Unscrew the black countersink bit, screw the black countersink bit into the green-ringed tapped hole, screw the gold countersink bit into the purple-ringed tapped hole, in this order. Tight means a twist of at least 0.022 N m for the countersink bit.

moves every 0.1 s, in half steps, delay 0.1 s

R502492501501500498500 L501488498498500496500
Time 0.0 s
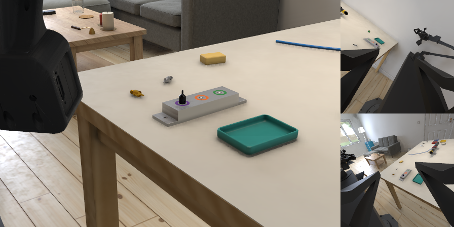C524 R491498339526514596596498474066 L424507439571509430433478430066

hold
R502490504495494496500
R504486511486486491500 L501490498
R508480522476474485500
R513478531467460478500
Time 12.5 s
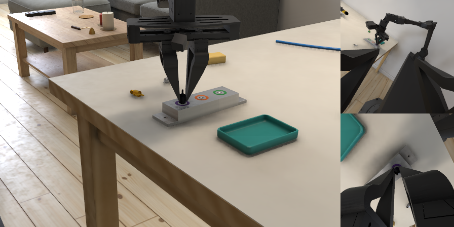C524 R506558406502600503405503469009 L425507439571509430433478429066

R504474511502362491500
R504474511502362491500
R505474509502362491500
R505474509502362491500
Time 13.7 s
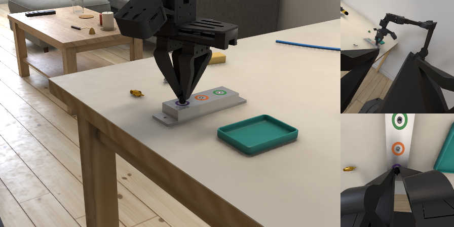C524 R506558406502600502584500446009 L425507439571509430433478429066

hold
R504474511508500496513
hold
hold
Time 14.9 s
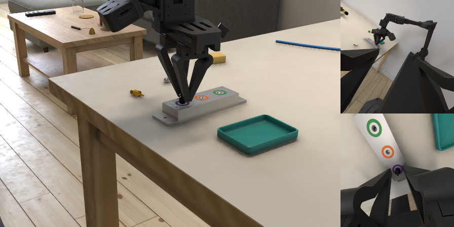C524 R506558406502600503516503401022 L425507439571509430433478429066

R505466507512648505500
R505466507512648505500
R505466507512648505500
R505466507512648505500
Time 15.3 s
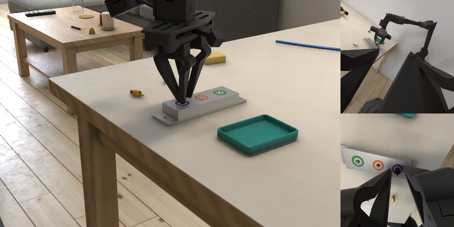C524 R506558406502600503435503424022 L425507439571509430433478429066

R505464507512648505500
R505464507512648505500
R505464507512650505500
R506464508512650505500
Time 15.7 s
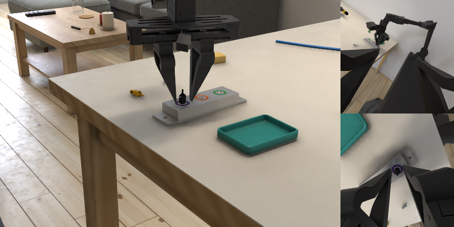C524 R506558406502600503400502502022 L425507439571509430433478429066

R506464508512650505500
R506464508512648505500
R505464507512648505500
R505466507512648505500
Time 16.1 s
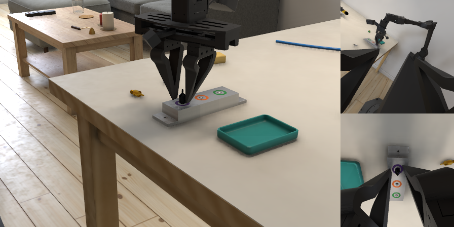C524 R507558406502600503437499578022 L425507439571509430433478429066

R505466507510648503500
R505464507512648505500
R505464507512648505500
R506464508513648503500
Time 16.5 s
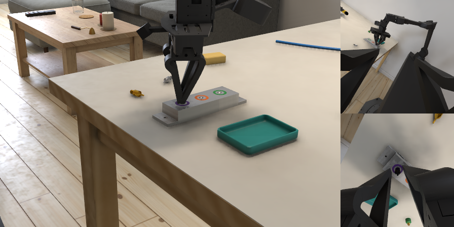C524 R507559406502600503519497598022 L425507439571509430433478429066

R506464508513650503500
R506464508513650503500
R505464507512648505500
R504462508510644503500
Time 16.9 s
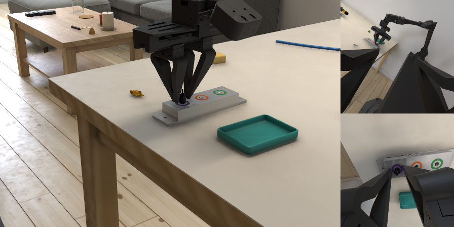C524 R507559406502600503588497547022 L425507439571509430433478429066

R504462508510628503500
R504462508512606502500
R505462509510566500500
hold
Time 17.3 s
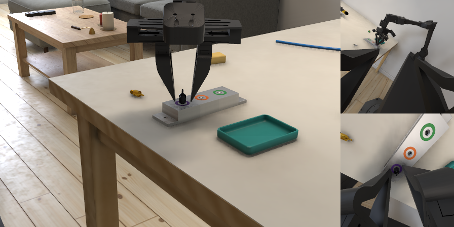C524 R507559405502600503599499484022 L425507439571509430433478429066

R504464508508510496500
hold
hold
R504464508508500496478
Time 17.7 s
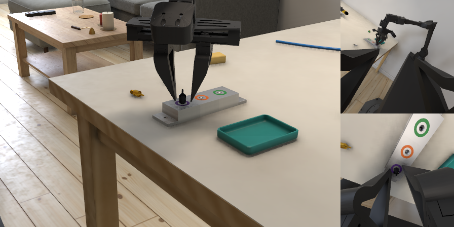C524 R507559405502600503598498479022 L425507439571509430433478429066

hold
hold
hold
R506464508508494496500
R505470509507456495500
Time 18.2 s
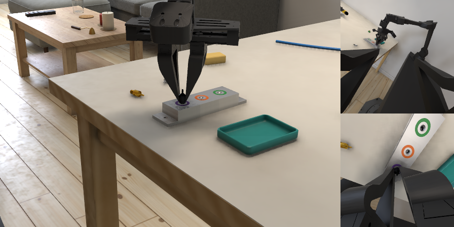C524 R506559405502600503598498480009 L425507439571509430433478429066

R507474511504410493500
R507474511502376491500
R507474511502366491500
R507474511502364491500
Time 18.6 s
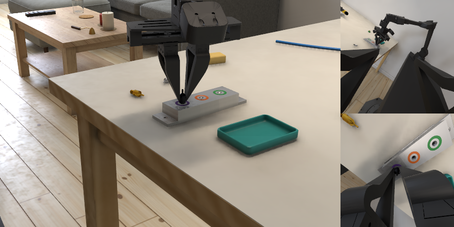C524 R507559405502600503592497539009 L425507439571509430433478429066

R505474512502362491500
R505474512502362491500
R505474512501362493500
R505474512501362493500
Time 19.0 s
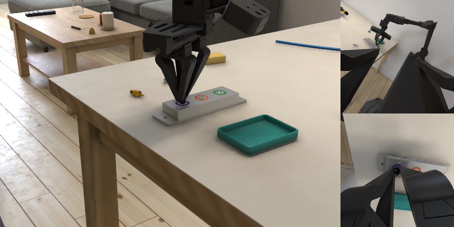C524 R507559406502600503535496594009 L425507439571509430433478429066

R505474512501362493500
R505474512502364491500
R505474512502364491500
R504474511502364491500
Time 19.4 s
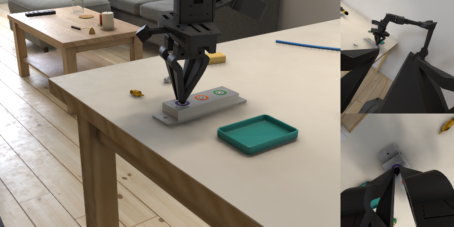C524 R507559406502600503456498590009 L425507439571509430433478429066

R504472511502362491500
R504472511502362491500
R504472511502362491500
R504472511502362491500
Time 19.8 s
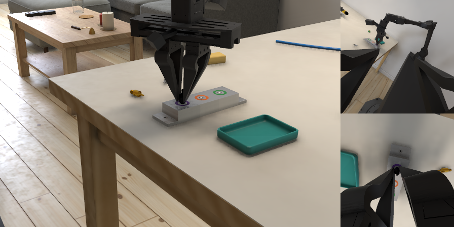C524 R506559406502600503404501530009 L425507439571509430433478429066

R504472511502362491500
R504472511502362491500
R504472511502362491500
R504472511502362491500
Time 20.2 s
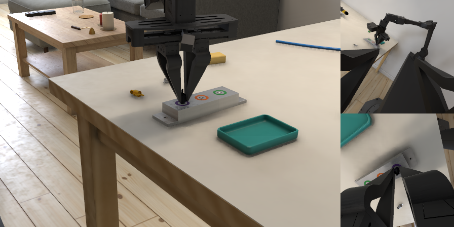C524 R506559406502600503413503451009 L425507439571509430433478429066

R504472511502362491500
R505472509502362491500
R505474509502362491500
R505474509502362491500
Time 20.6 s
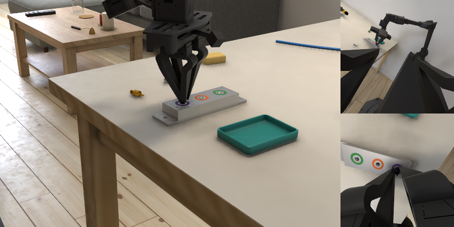C524 R506559406502600503476503403009 L425507439571509430433478429066

R505474509504362493500
R507474511504362493500
R507474511504366493500
R507474511504380493500
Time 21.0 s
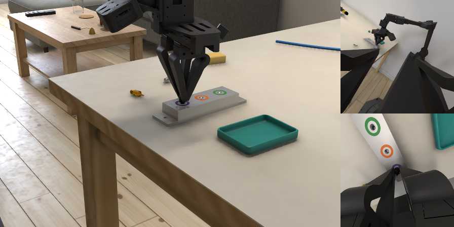C524 R506559406502600502555501416009 L425507439571509430433478429066

R507472511505400494500
R505472512507436495500
R505472512507468495500
hold
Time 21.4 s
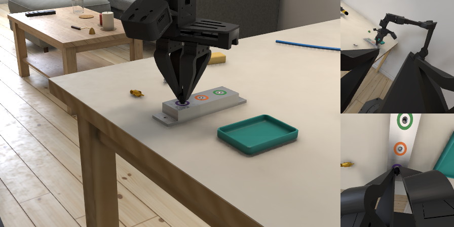C524 R506559406502600502586500449009 L425507439571509430433478429066

hold
R505474512508498496513
hold
hold
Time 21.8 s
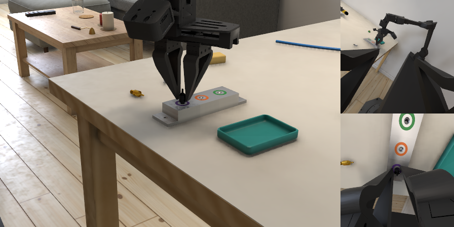C524 R506559406502600503586500449022 L425507439571509430433478429066

hold
R504472508507508498500
R504470508508550499500
R504468508509598502500
R504466508510634503500
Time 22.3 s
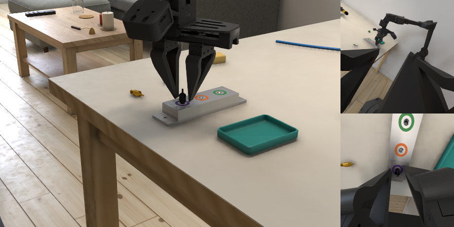C524 R506559406502600503578500438022 L425507439571509430433478429066

R504464508510646503500
R504464508512648505500
R504464508512648505500
R504464508512648505500
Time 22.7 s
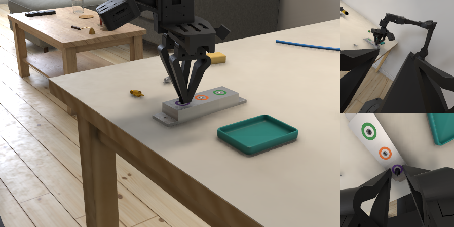C524 R506559406502600503505503400022 L425507439571509430433478429066

R504464508512648505500
R505462507512648505500
R505462507512648505500
R505462507512648505500
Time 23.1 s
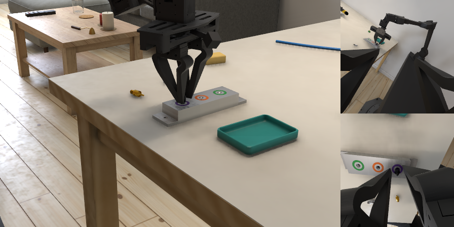C524 R506559406502600503427503432022 L425507439571509430433478429066

R505462507510648503500
R505462507510648503500
R505462507510648503500
R505462507513648503500
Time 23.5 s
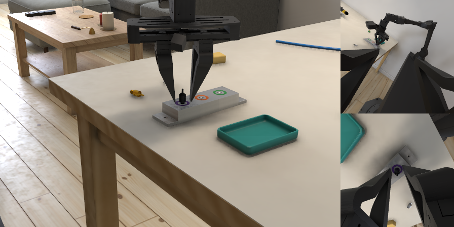C524 R506558406502600503401502513022 L425507439571509430433478429066

R506462508513648503500
R506462508513648503500
R506464508512648505500
R506464508512648505500
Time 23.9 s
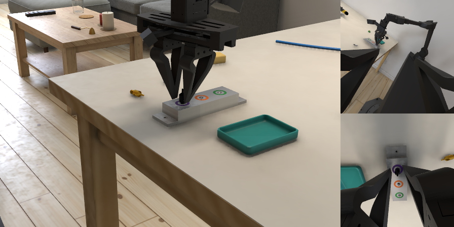C524 R506558406502600503446499584022 L425507439571509430433478429066

R505464507512650505500
R505464507512650505500
R505464507513648503500
R505464507513648503500
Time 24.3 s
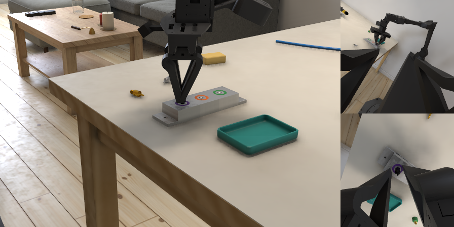C524 R507558405502600503531497595022 L425507439571509430433478429066

R506464508513648503500
R506462508512648505500
R506462508512644505500
R506462508510628503500
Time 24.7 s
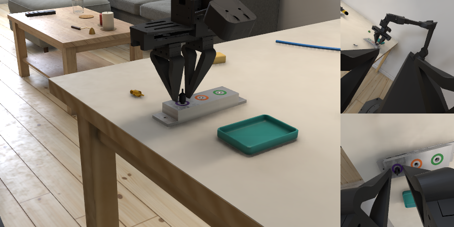C524 R507558405502600503593497538022 L425507439571509430433478429066

R506462508512606502500
R505462509510566500500
R505462509510534498500
hold
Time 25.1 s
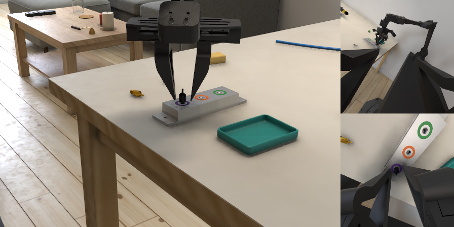C524 R507558405502600503598499482022 L425507439571509430433478429066

hold
R505462509508500496478
hold
hold
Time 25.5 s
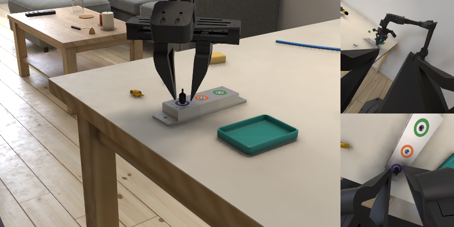C524 R506558405502600503598499480009 L425507439571509430433478429066

hold
R506464508508494496500
R508468509507454495500
R508472509504410493500
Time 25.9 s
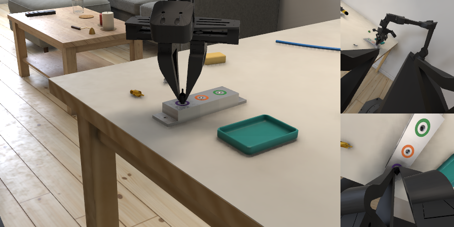C524 R506558405502600503599498486009 L425507439571509430433478429066

R508472509502376491500
R507472511502366491500
R507472511502364491500
R507474511502364491500
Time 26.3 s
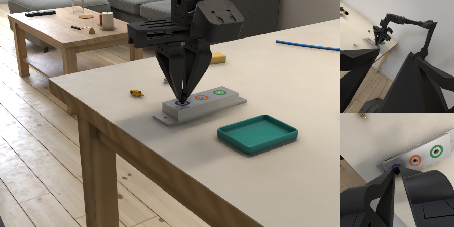C524 R507558405502600503582496557009 L425507439571509430433478429066

R508474512502362491500
R507474514501362493500
R507474514501362493500
R505474512501364493500
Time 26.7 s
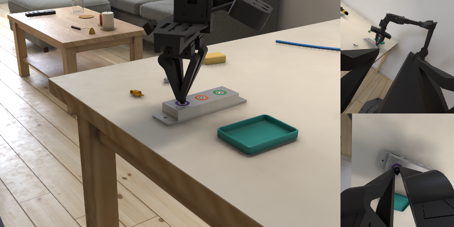C524 R507558406502600503514497599009 L425507439571509430433478429066

R505474512502364491500
R505474512502364491500
R504472514502362491500
R504472514502362491500
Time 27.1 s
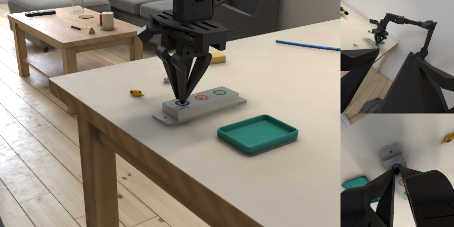C524 R507558406502600503439499579009 L425507439571509430433478429066

R503472513502362491500
R503474513502362491500
R503474513502362491500
R504474511502362491500
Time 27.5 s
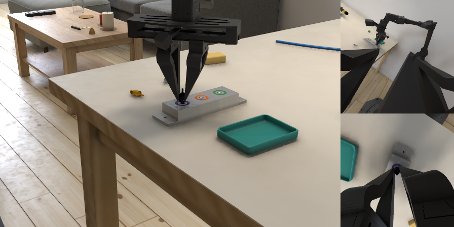C524 R506558406502600503400502509009 L425507439571509430433478429066

R502474510502362491500
R502474510502362491500
R502474510502362491500
R502474510502362491500
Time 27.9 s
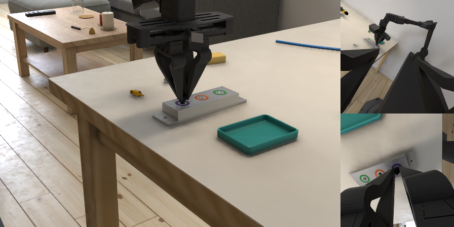C524 R506558406502600503425503434009 L425507439571509430433478429066

R504474508502362491500
R504472508502362491500
R504474508504362493500
R504474508504362493500
